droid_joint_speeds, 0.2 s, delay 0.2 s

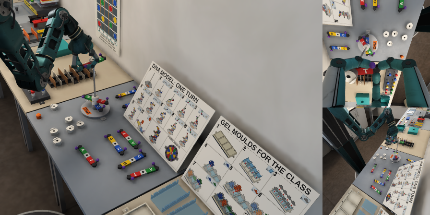R joints -43 17 110 -39 -105 -130, 413 218 259, 1 0 -100, -91 42 -1, 19, tips 0 -21 136, 12 7 136, -17 10 136. Torso joints 840. Base. Camera -36 -939 1016, 48 63 -61, 83 -56 8

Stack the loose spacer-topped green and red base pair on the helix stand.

[-0.01, -0.03, -0.02, 0.00, 0.05, 0.04, 0.97, 0.000, 0.000, 0.000, 0.000, 0.000, 0.000, 0.000, 0.000, 0.000, 0.000, 0.000, 0.000, 0.00]
